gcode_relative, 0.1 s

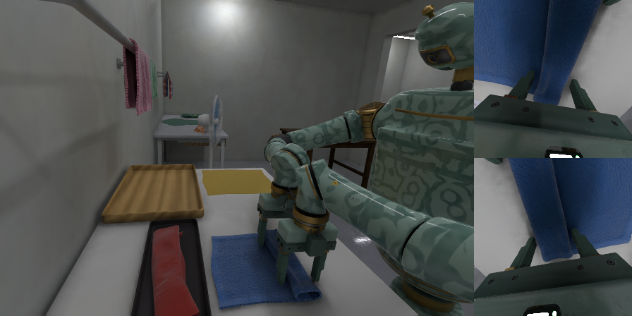R 451 -77 19, 7 -1 -100, 100 0 7, 70. L 449 52 18, 5 1 -100, -100 -1 -5, 70. Base. Camera 694 453 386, -23 -94 -26, -97 22 6

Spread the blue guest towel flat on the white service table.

G4 P0
